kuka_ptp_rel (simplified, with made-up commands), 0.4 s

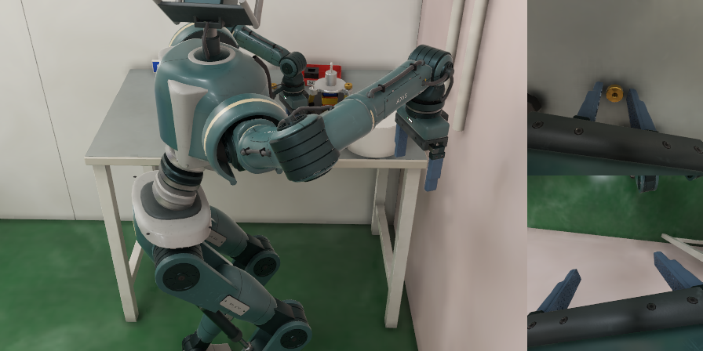R joints 4 118 16 114 124 -95 28, 331 -374 316, 0 0 -100, 0 100 0, 110. L joints 74 78 -96 126 74 -75 54, 327 318 17, 0 0 -100, -6 100 0, 37. Torso joints 300. Base. Camera -213 -1224 977, 23 79 -57, 96 -29 -2

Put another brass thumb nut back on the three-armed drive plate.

L: GRIP(14.2)
